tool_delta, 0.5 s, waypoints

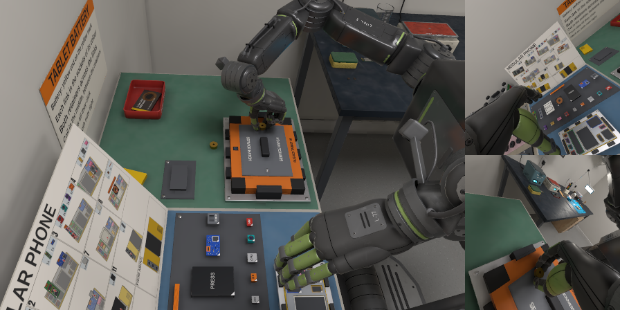R 128 668 752, 1 100 0, 84 0 54, 17, tips 15 28 125, 24 60 125, 7 59 126, -10 40 66, -21 39 60. L 158 462 244, 0 100 0, 100 0 3, 96, tips 15 12 123, 21 -106 124, 4 -106 125, -13 -107 122, -28 -104 102. Base. Camera 710, 5 73 69, 100 -7 0

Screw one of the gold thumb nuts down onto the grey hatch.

R500499500500500591483t502517495i498490497m499494496r500501495l501501495 L500500500 B500500500
